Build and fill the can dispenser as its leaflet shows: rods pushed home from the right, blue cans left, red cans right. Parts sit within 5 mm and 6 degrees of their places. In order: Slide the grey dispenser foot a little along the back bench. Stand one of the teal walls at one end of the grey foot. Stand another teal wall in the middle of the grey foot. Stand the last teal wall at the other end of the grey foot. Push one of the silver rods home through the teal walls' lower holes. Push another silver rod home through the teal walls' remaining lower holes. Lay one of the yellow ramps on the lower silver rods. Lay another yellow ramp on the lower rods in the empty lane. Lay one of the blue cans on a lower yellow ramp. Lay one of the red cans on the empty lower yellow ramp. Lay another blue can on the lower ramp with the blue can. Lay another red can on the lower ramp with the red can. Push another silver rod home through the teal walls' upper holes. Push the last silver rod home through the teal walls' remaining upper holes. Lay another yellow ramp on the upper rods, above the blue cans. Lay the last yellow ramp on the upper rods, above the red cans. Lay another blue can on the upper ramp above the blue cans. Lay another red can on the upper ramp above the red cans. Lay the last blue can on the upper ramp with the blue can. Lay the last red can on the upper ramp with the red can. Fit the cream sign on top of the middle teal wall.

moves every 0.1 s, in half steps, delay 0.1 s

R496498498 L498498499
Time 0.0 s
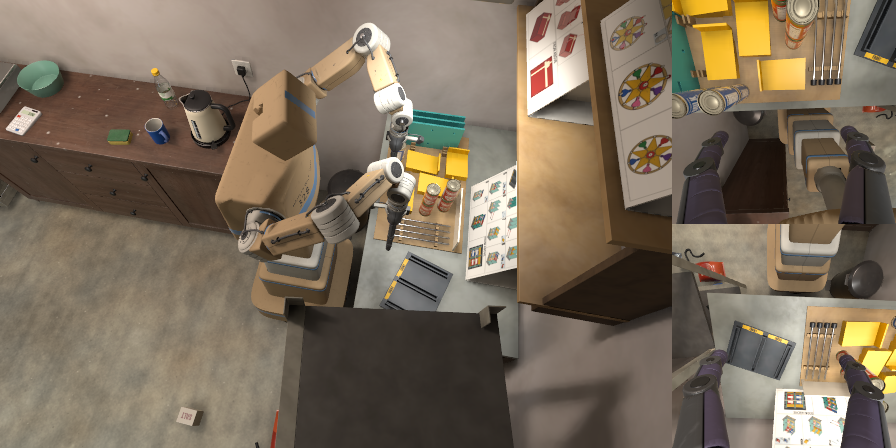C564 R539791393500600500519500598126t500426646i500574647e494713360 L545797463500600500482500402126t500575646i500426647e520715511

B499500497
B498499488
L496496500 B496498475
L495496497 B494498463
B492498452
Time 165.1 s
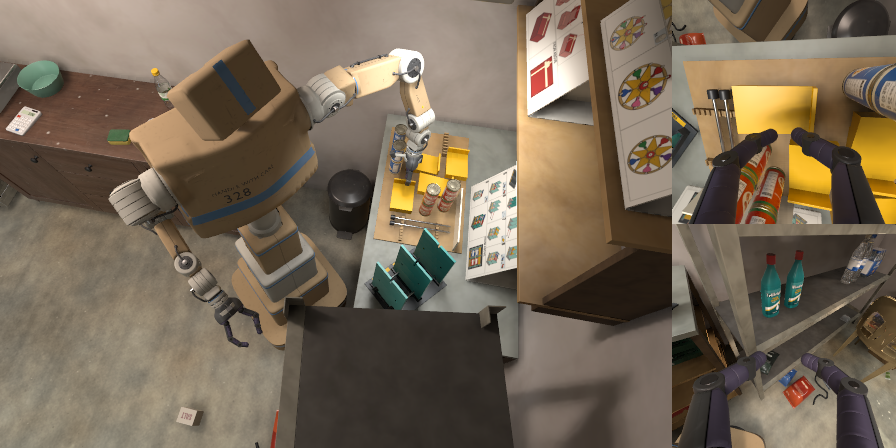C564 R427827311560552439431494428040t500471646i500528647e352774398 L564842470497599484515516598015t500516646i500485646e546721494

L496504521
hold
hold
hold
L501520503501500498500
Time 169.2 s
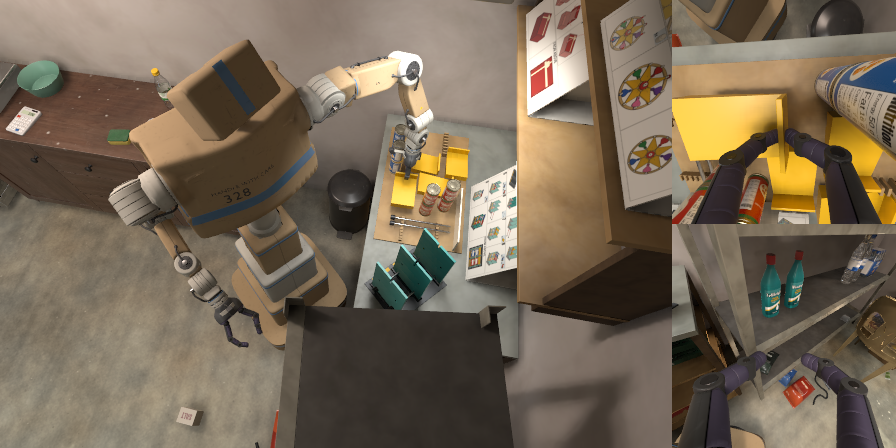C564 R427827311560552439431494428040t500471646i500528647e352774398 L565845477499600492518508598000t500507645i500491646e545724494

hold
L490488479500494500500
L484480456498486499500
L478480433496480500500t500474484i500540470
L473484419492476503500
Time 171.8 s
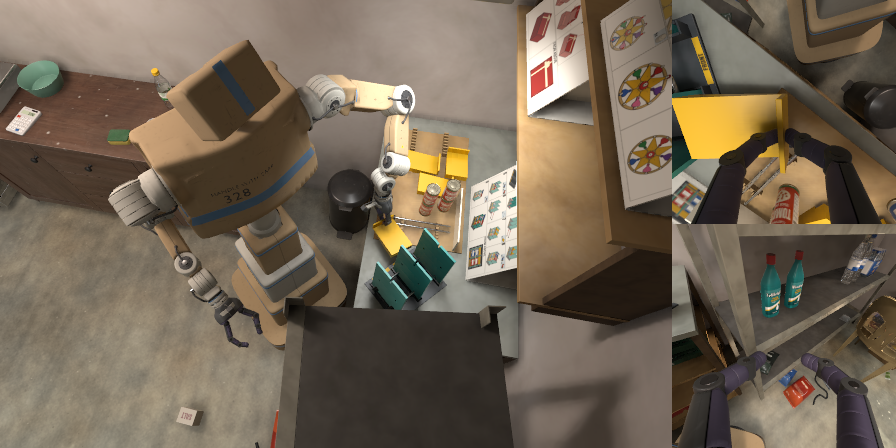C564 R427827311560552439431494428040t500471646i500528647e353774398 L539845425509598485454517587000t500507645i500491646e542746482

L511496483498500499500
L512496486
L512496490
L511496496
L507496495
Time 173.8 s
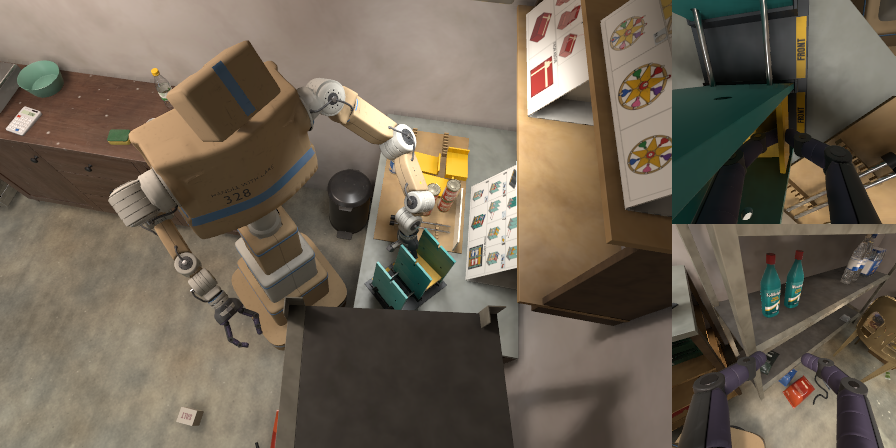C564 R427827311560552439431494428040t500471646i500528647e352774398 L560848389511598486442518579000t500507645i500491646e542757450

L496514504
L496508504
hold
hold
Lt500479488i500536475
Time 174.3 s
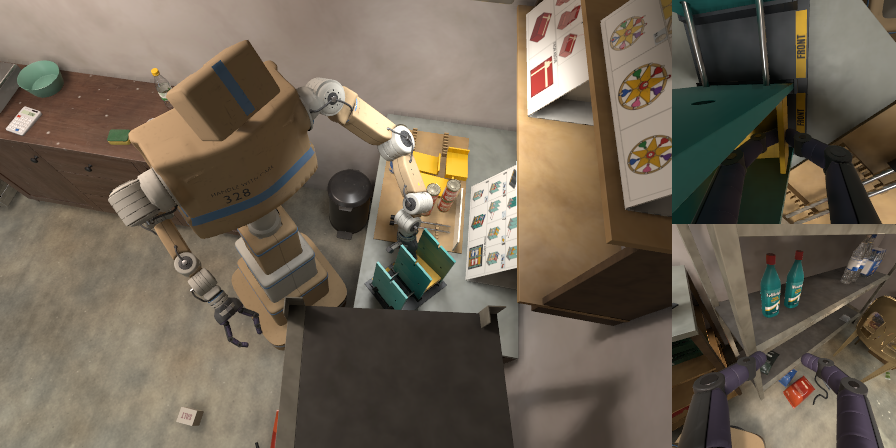C564 R427827311560552439431494428040t500471646i500528647e352774398 L559851389512598485442519579000t500507645i500491646e541758449

Lt500491496i500517492
Lt500501500i500499500
Lt500502500i500497500
Lt500504500i500496500
L497498501i500497500
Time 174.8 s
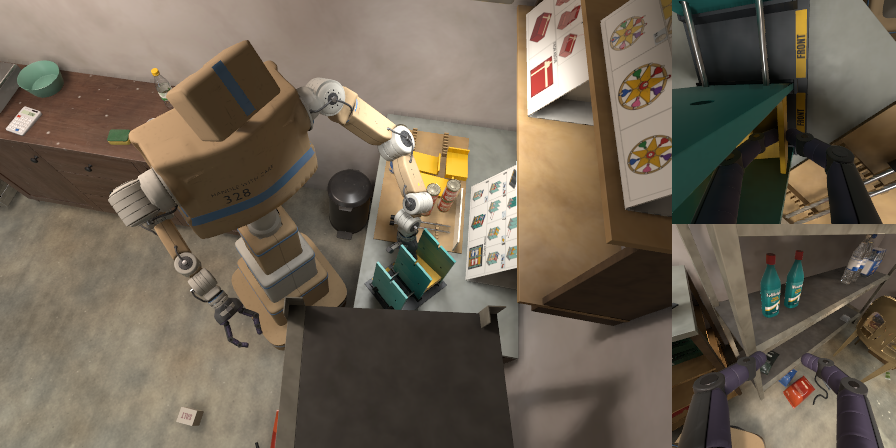C564 R427827311560552439431494428040t500471646i500528647e352774398 L559851390512598485442519579005t500510645i500488646e541758449

Lt500502500
Lt500502500
Lt500502500i500499500
Lt500503500i500499500
Li500499500
L496478503t500501501
L492454507
L484434523496504500500
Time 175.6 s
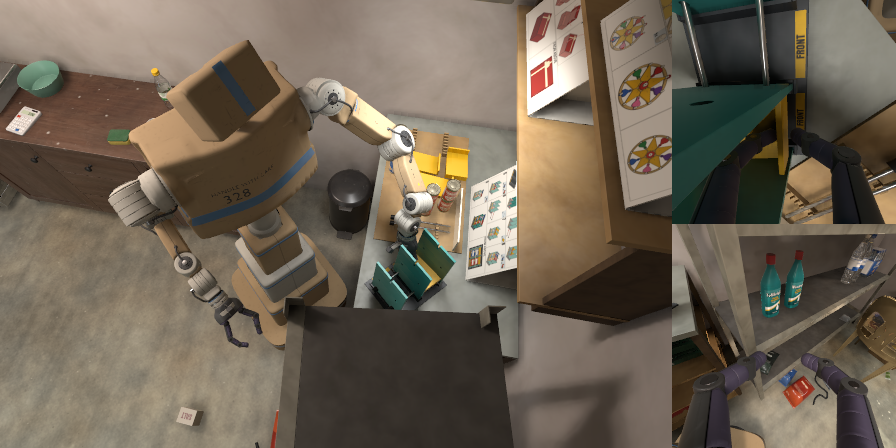C564 R427827311560552439431494428040t500471646i500528647e352774398 L559850390512598485442519579014t500516645i500485646e542757450

L475424541490510497500e525466575
L469420558487510496500e524452595
L467420571486508497500
L472420573487504504500
L480418575487496509500
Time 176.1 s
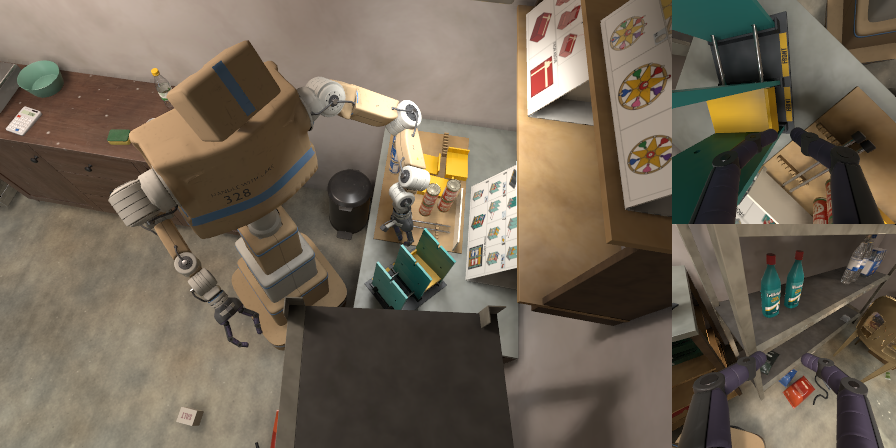C564 R427827311560552439431494428040t500471646i500528647e352774398 L554831401514596476447528580014t500516646i500485646e547747470

L489420575491486513500
L498420575496478521500
L504426573502474523500
L506434572508474524500
L506440572513474522500
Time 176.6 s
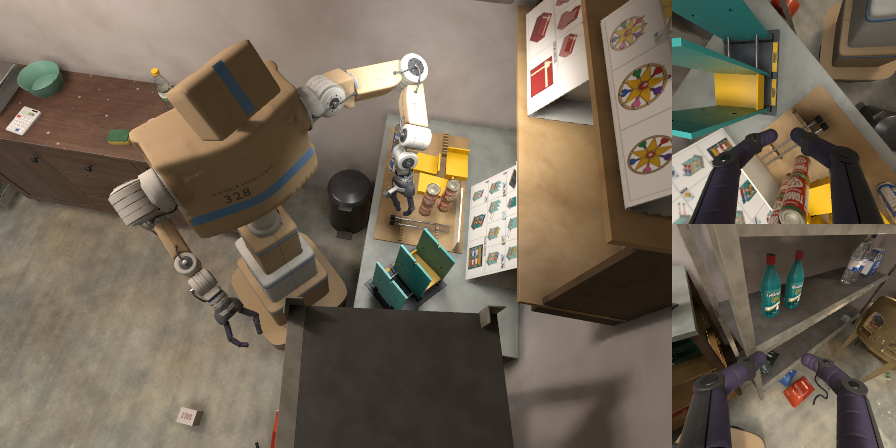C564 R427827311560552439431494428040t500471646i500528647e352774398 L552811420506596471433525570014t500516646i500485646e549721489

L506444577518474522500
L508450582520474519500
L509454589523474516500
L514458597522474513500
L521466600520474510500
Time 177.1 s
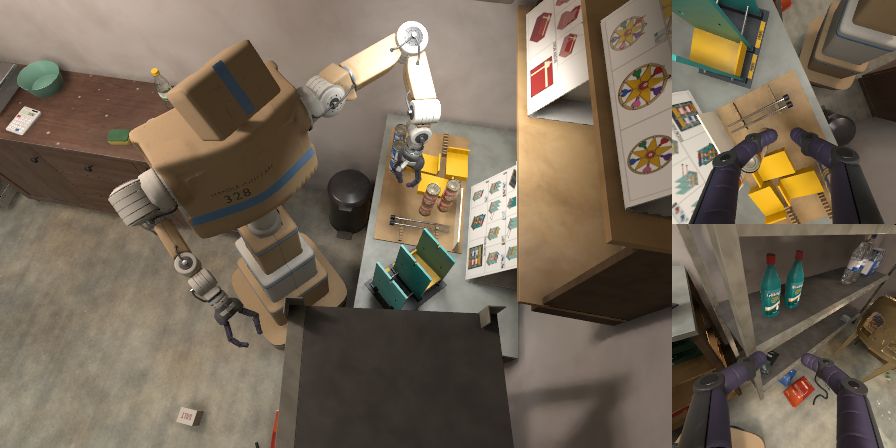C564 R427827311560552439431494428040t500471646i500528647e352774398 L554798441494599486416502555014t500516646i500485646e545699495

L531476598514472503500
L543484598506470496500
L553496591496470491500
L558508585487470489500
L561524580487470487500
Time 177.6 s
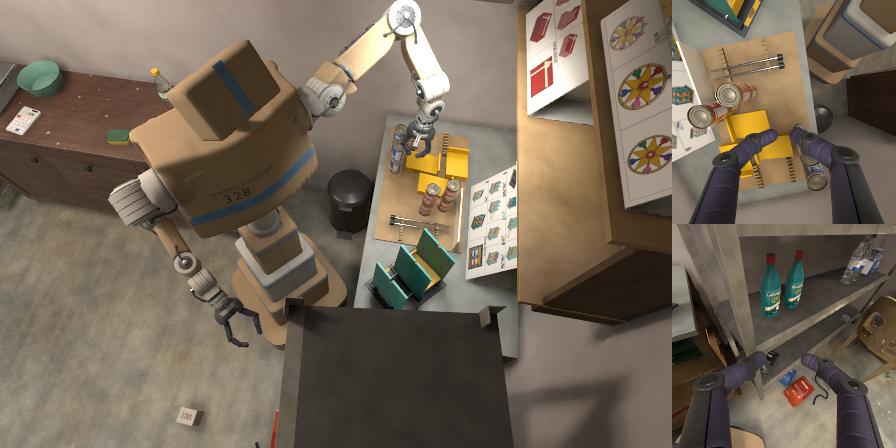C564 R427827311560552439431494428040t500471646i500528647e352774398 L564793467495600493405497531014t500515646i500485646e538685499

L561542571487474487500
L555560561490480488500t500501500
L546576550496484491500
L536590540503488495500
L527596531508494497500
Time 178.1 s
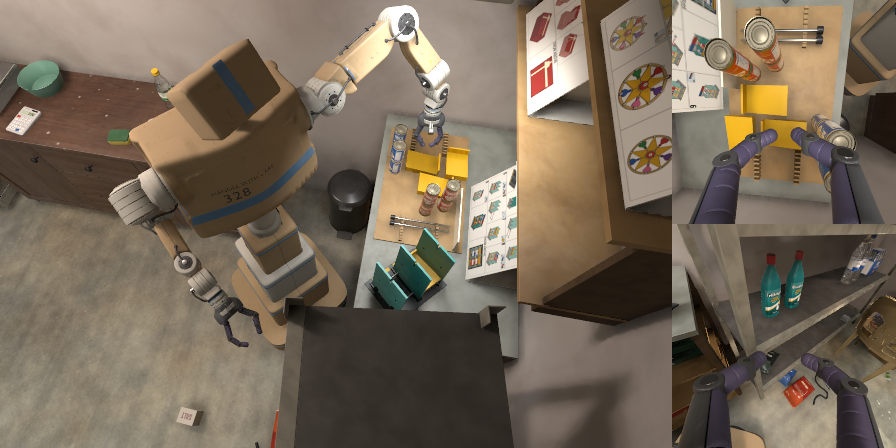C564 R427826311560552439431494428040t500471646i500528647e352774398 L580806485506598483401508509014t500516646i500485646e538693502

L519600525512498499500
L514604521516500499500
L508598515516500499500
L506590510515502501500
L504568506513502502500
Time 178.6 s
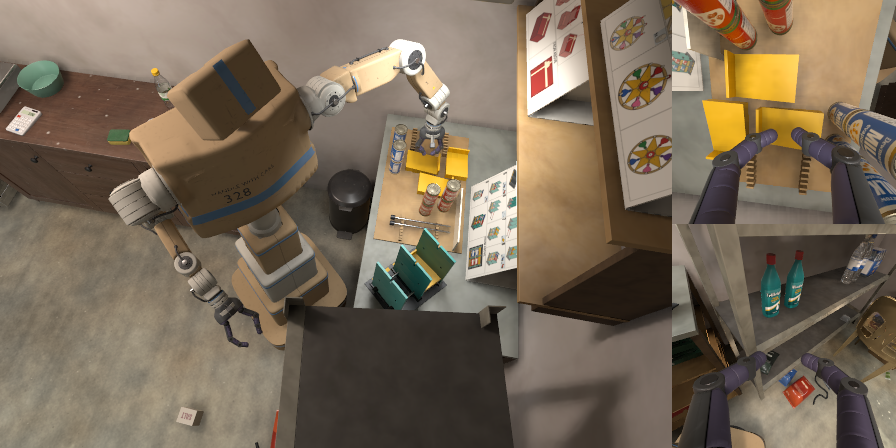C564 R427827311560552439431494428040t500471646i500528647e352774397 L586832493506600493401507508015t500516646i500485646e546717494

L499546502511502501500
L496526500
hold
L496500498
hold
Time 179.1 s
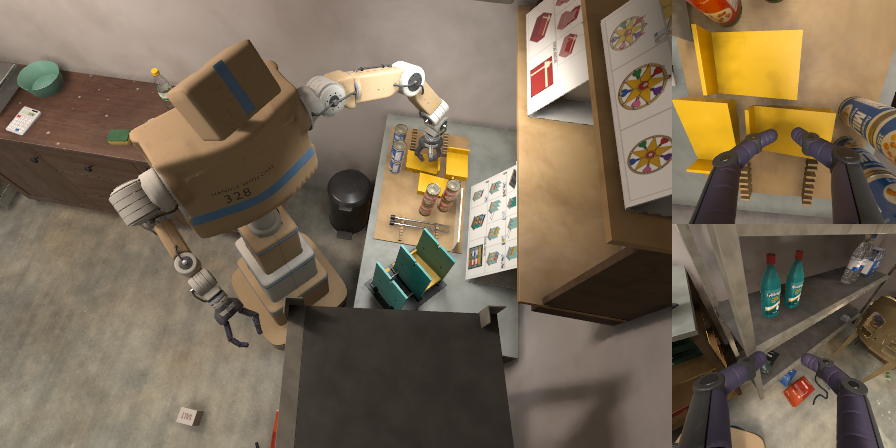C564 R427827311560552439431494428040t500471646i500528647e352774397 L587844494505600499401505510015t500516646i500485646e547729489

hold
B498505497
B494513492
B489523487
B486530483
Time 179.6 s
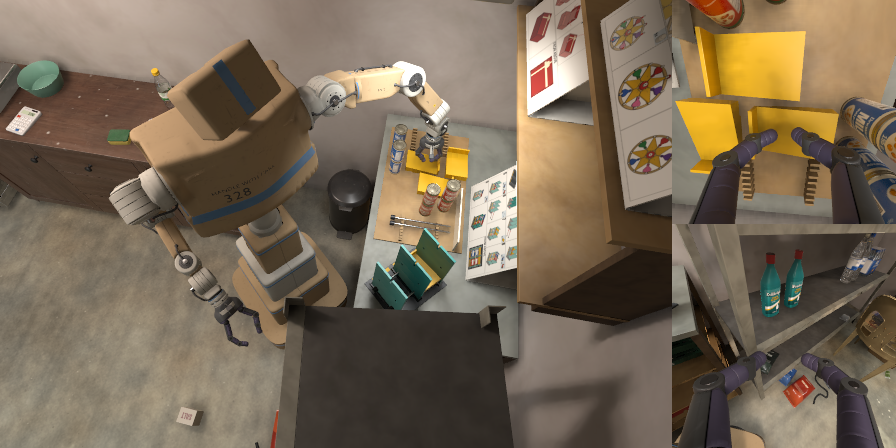C564 R426827313559552438430495428040t500471646i500528647e354774401 L588844494505600500401505511015t500516646i500485646e549729489

B484534481
B485531482
B488525486
B493516491
hold
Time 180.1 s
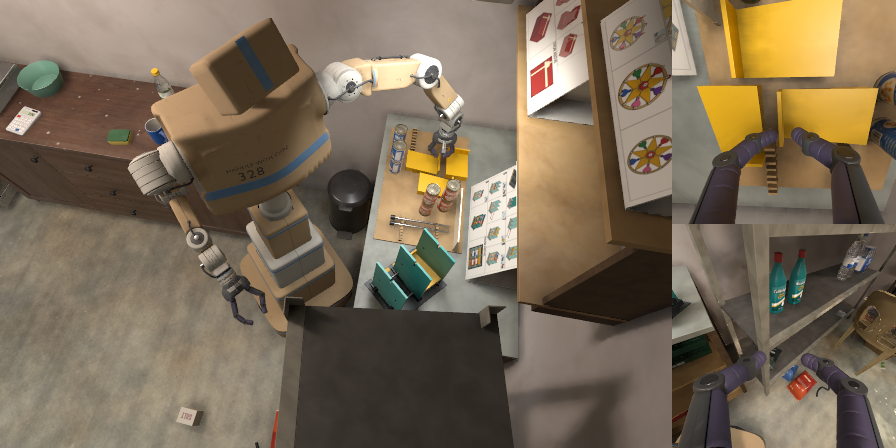C564 R429826329555552435426494433040t500471646i500528647e361774420 L602845500505600499402505517015t500516646i500485646e562729497

hold
hold
hold
hold
hold
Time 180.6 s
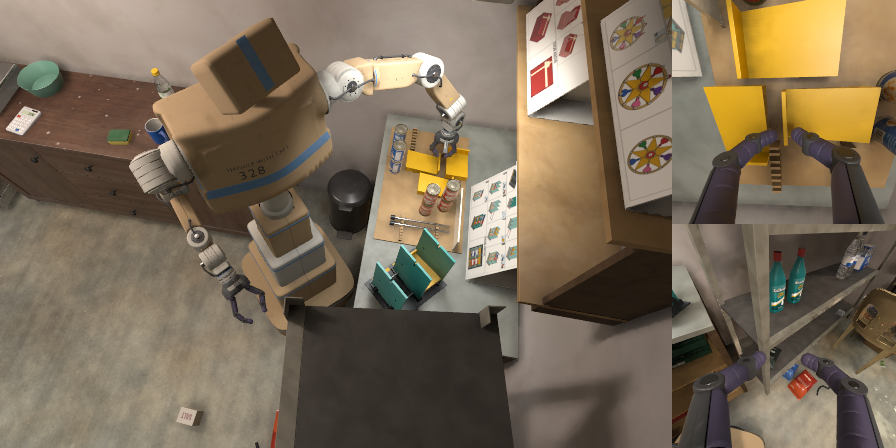C564 R429827329555552435426494433040t500471646i500528647e362774422 L603844500505600499402505517015t500516646i500485646e563729497

L497496501
hold
hold
hold
L498520499
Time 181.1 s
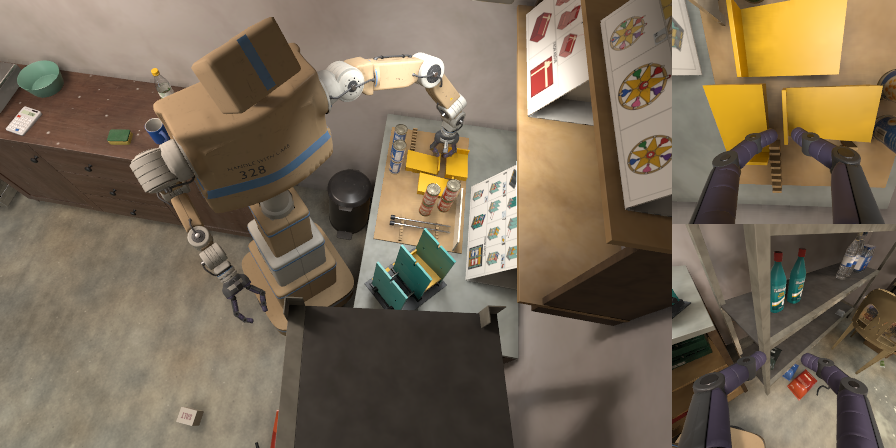C564 R429827330555552435426494433040t500471646i500528647e362774422 L603844500505600499402505517015t500516646i500485646e563729498

L497542496501500498500
L497546496
L498540499499498497500
L497534501
L497526501501500498500
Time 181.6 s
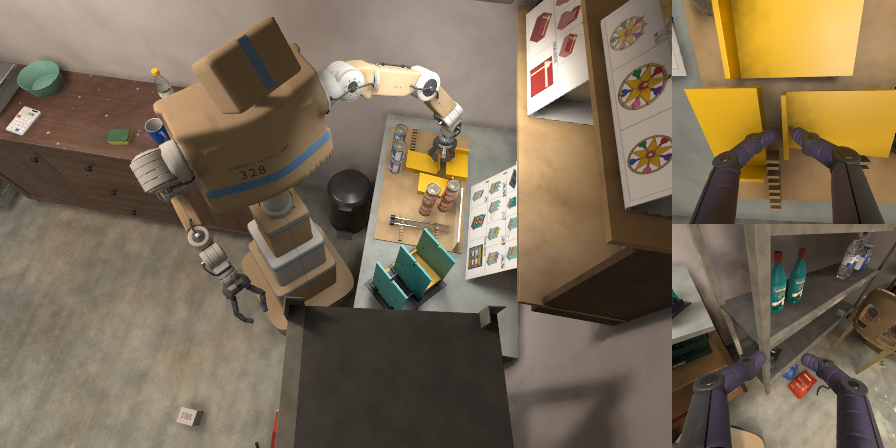C564 R429827330555552435426494433040t500471646i500528647e362774422 L603853500505600499402506517015t500516646i500485646e561740493

L498514499
hold
hold
hold
Lt500494500i500504500
hold
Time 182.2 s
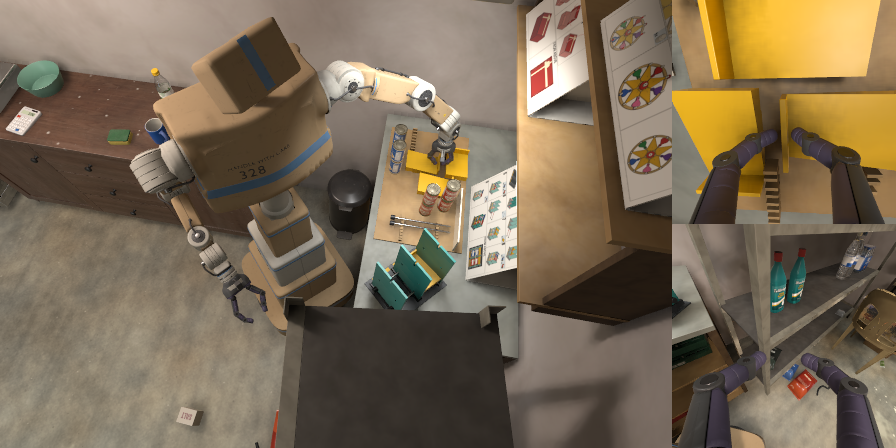C564 R429827330555552435426494433040t500471646i500528647e362774422 L603858499506600499402506517015t500516646i500485646e559746490

L496496500t500494500i500504500
Lt500499500i500505500
hold
Lt500498499i500501499
Lt500487494i500516492
Lt500476487i500530481
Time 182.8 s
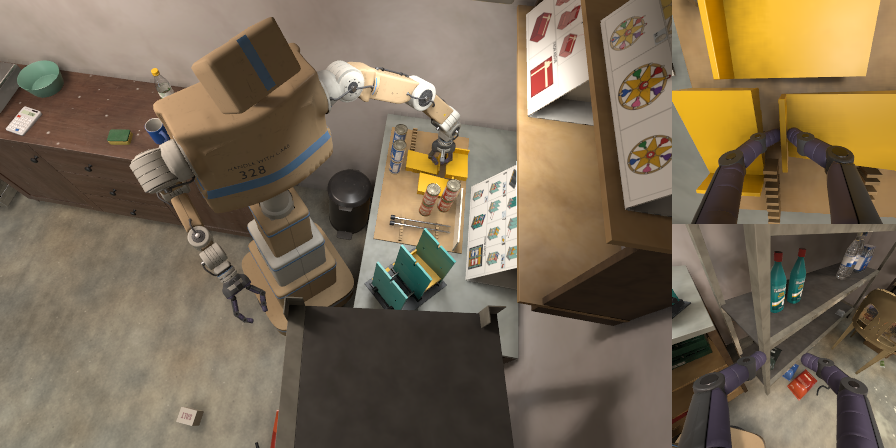C564 R429827330555552435426494433040t500471646i500528647e362774422 L603858499506600499402506517004t500511646i500490646e559745490

Lt500471482i500539472
hold
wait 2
L497486501
L497468501
L497454501
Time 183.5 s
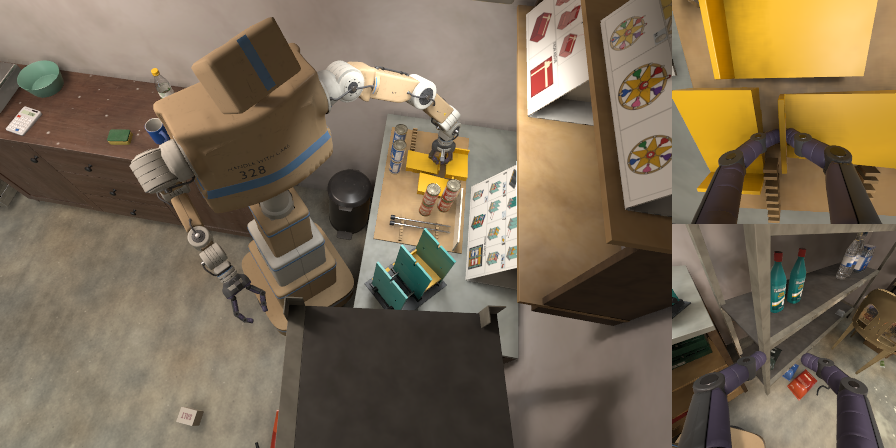C564 R429827330555552435426494433040t500471646i500528647e362774422 L603856500506600499402506517000t500507645i500491645e559744490

L496448500
L496452500
L498458499
L498472499
hold
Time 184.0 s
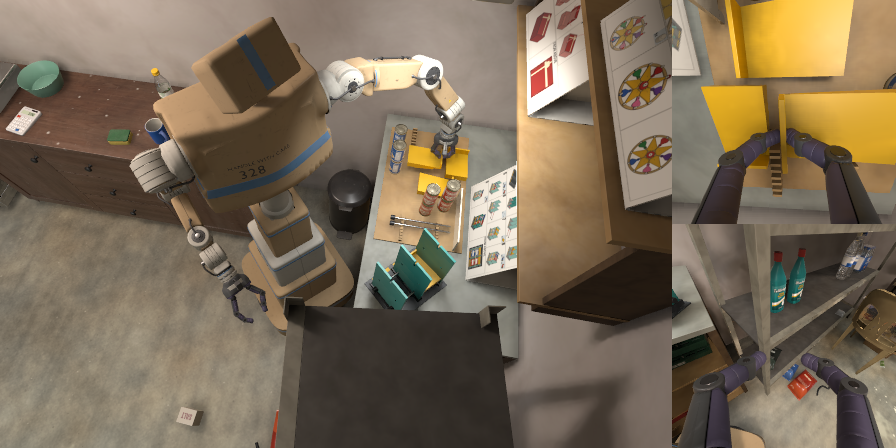C564 R429827330555552434426494433040t500471646i500528647e362774422 L603845500507600499402507517000t500508645i500491645e563731497

hold
hold
L495476484497500501500
L492454467494502504500
L491432451491502504500
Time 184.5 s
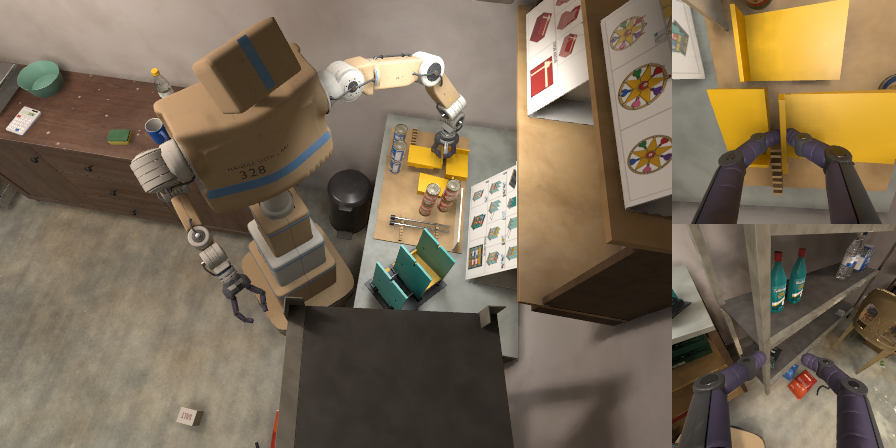C564 R429827330555552434426494433040t500471646i500528647e362774422 L603842497506600498402506517000t500508645i500491645e563728498

L488418438491504504500
L484412434491504504500
L481410430488506505500
L476414428487510507500
L470416427487512507500
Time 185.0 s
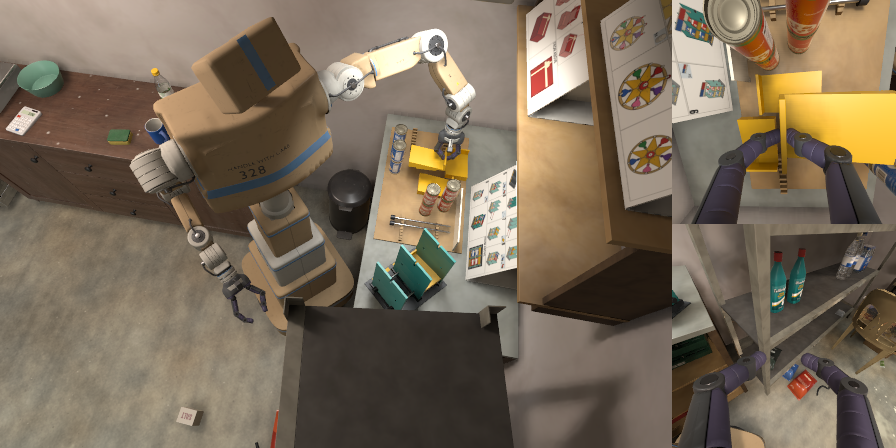C564 R429827330555552434426494433040t500471646i500528647e362774422 L599821481503599489402505521000t500508645i500491645e563712504

L457422429490516506500
L445428432488522505500
L426446443489528508500e486478520
L411468458491534509500
L403492474492538507500
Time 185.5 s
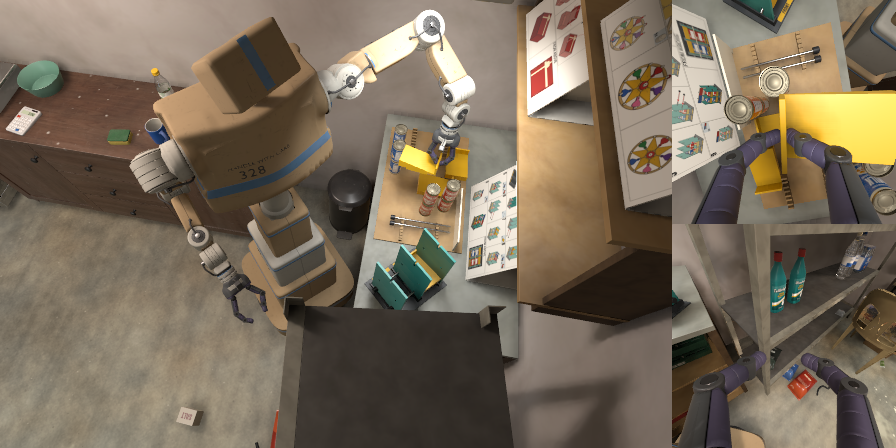C564 R429827330555552434426494433040t500471646i500528647e362774422 L585805463495598480408503539000t500508645i500491645e559702509

L400510490495538506500
L394524501495538506500
L398534507496538507500
L397542513496540507500
L402546518496540507500
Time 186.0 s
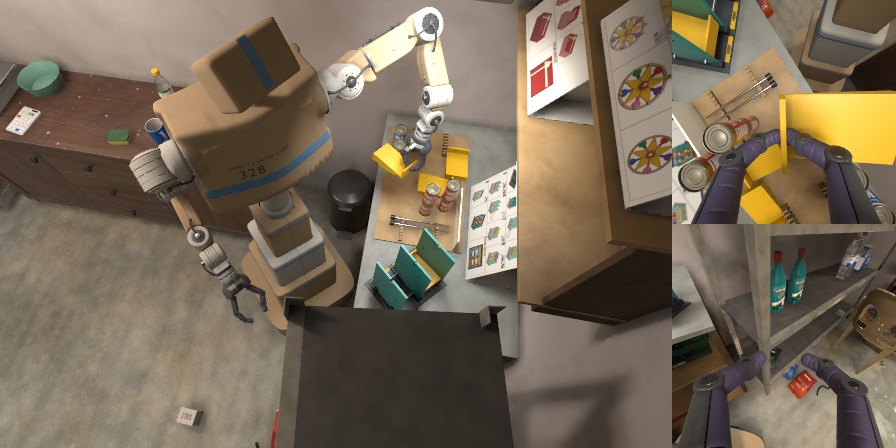C564 R429827330555552434426494433040t500471646i500528647e362774422 L559810462483597480427501568000t500508645i500491645e558701510

L404548517495538506500
L404550517495538506500
L406550518496538504500
L411550516494538504500
L418548513493538505500
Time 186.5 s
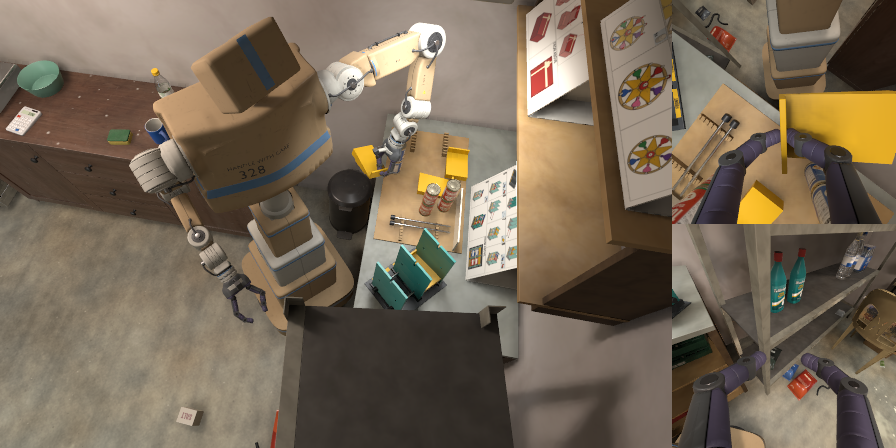C564 R429827330555552435426494433040t500471646i500528647e362774422 L534824467472595484455502589000t500508645i500492645e561709507

L420548512493538505500
L426542505492536503500
L430540501490536502500
L436536495487536503500
L441530488486536502500
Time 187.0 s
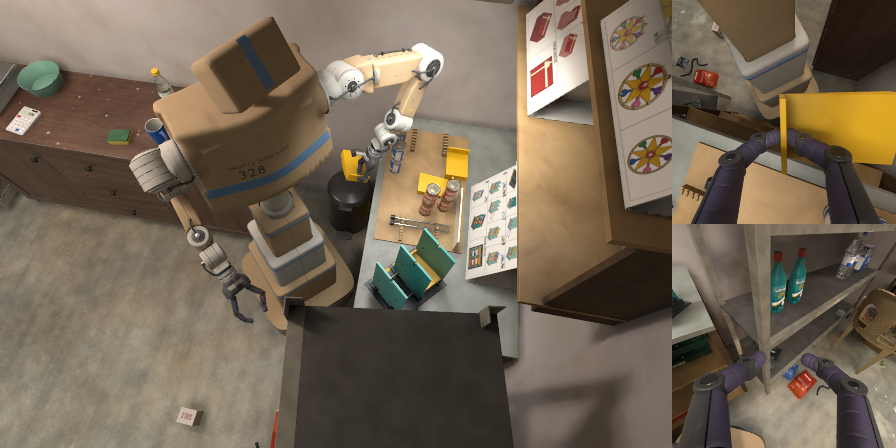C564 R429827330555552435426494433040t500471646i500528647e362774422 L514837468464592487488509599000t500508645i500492645e562725501

L449524481487536500500
L457520474485536499500
L465512467482534500500
L470506461480534499500
L479500456481532497500
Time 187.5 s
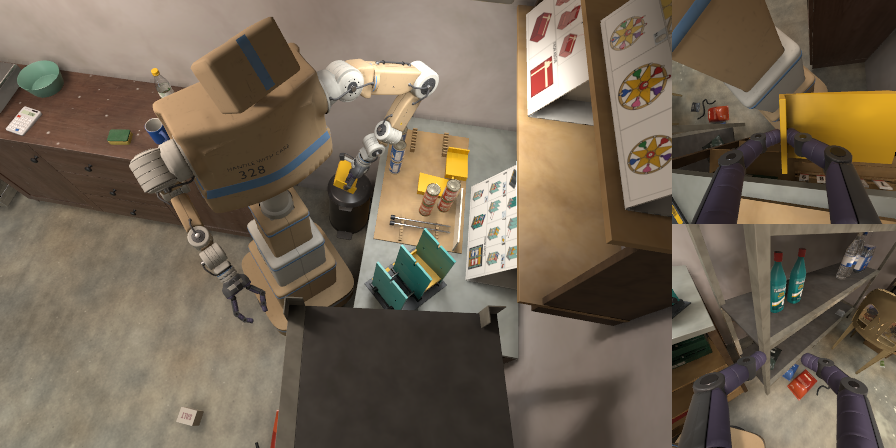C564 R429827330555552435426494433040t500471646i500528647e362774422 L503843462459590486520524595000t500508645i500492645e561737496

L485496450480532495500
L490490444479532494500
L498486441477530493500e507508472
L503482436477530493500
L507478436478528491500
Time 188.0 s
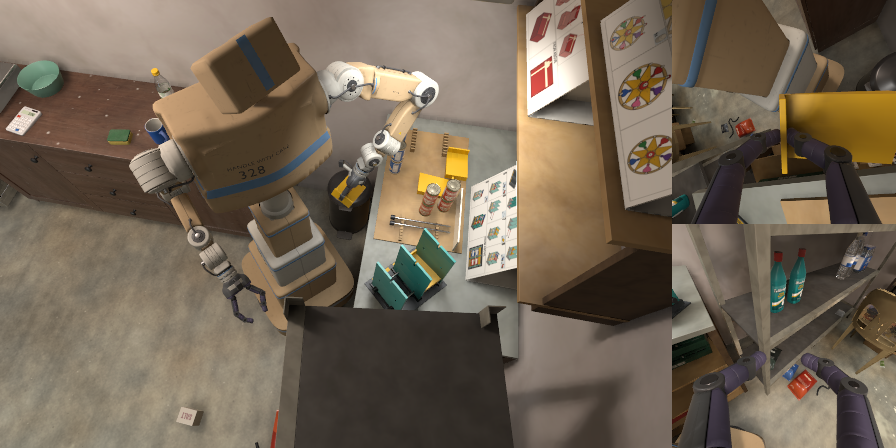C564 R429827330555552434426494433040t500471646i500528647e362774422 L501841448459589480547539579000t500508645i500492645e561742490

L510474436477528488500
L515472434477528488500
L519470436477528488500
L521468437476528486500
L522468442477528484500
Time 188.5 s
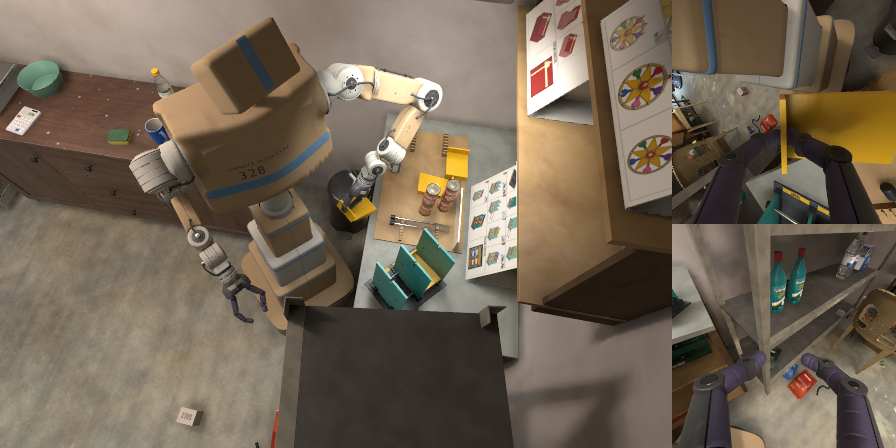C564 R429827330555552435426494433040t500471646i500528647e362774422 L505835430461588472569548554000t500508645i500492645e563741484

L523468445477528484500
L525470450479526483500
L525470454480526481500i500538474
L526472462481528479500
L523474471481528479500
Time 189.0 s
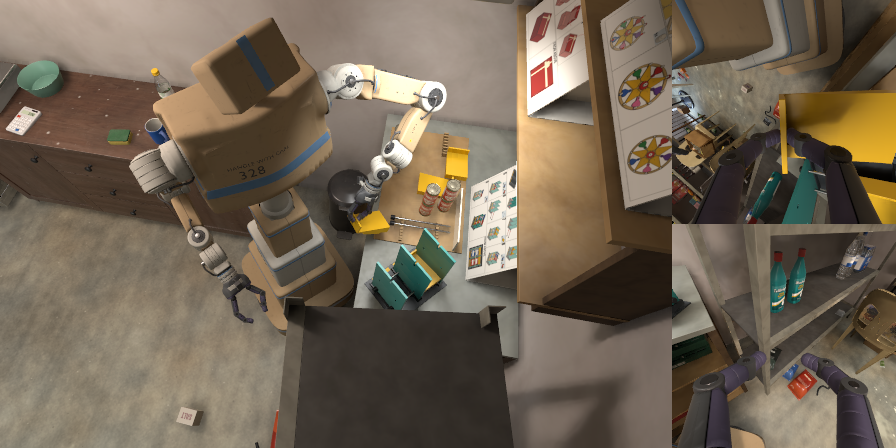C564 R429827330555552435426494433040t500471646i500528647e362774422 L512827416467587464587543525000t500508645i500492645e565739480

L521478479484528479500
L522480487485528477500
L521484495487528476500
L516488504490528475500
L515492510491530473500
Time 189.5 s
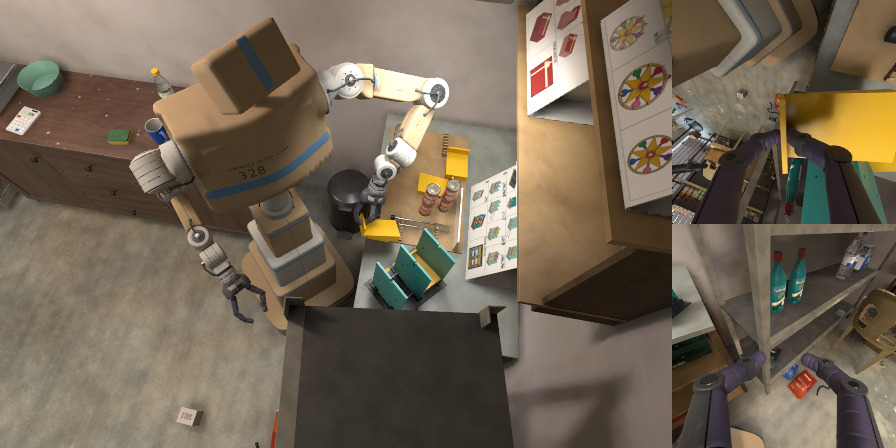C564 R429827330555552435426494433040t500471646i500528647e362774422 L519823412474588460596526496000t500508645i500492645e567736480

L511496514495530475500
L509502518496530476500
L508504520496528476500
L505508521499528475500
L502512519501530476500e500504491
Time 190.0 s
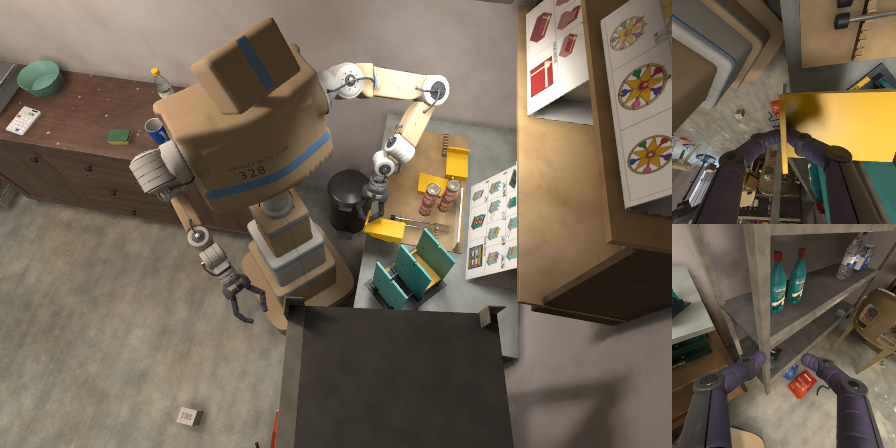C564 R429827330555552435426494433040t500471646i500528647e362774422 L523824416484591461595504469000t500508645i500492645e567734482

L497516514504532475500e501510480
L497516510504528478500e500514478
L496510504503518486500
L496502503
hold
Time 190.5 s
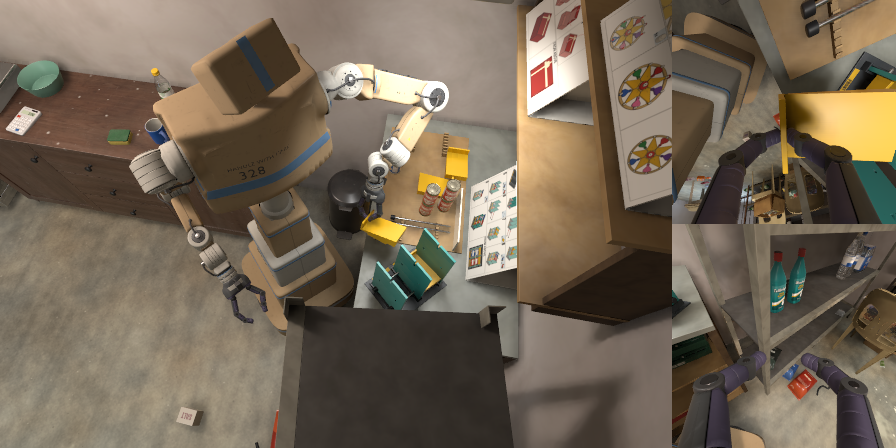C564 R429827330555552435426494433040t500471646i500528647e362774422 L523828419491594466585489449000t500508645i500492645e566737478

hold
hold
hold
L495508497503514490500
L491520496507526481500
L489528490509530478500
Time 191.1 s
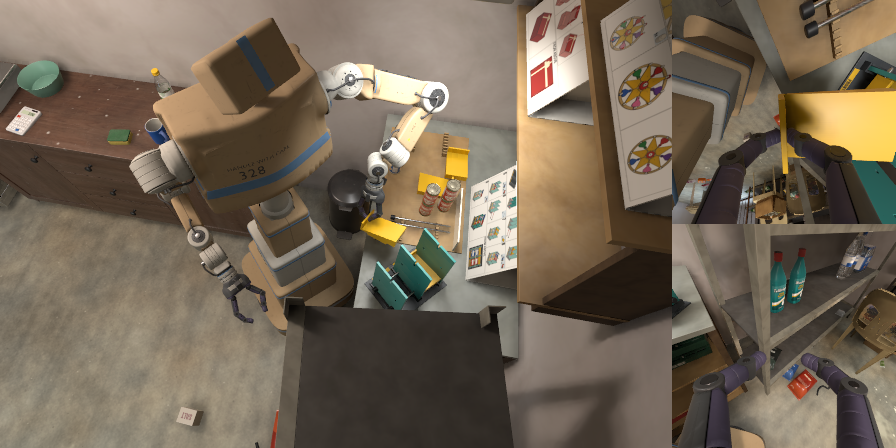C564 R429827330555552435426494433040t500471646i500528647e362774422 L523829419492594467583488446000t500508645i500492645e566738477

L487532485509530478500
L485536481511532479500
L484536479513530479500
L482538473513528479500
L482536473512526481500
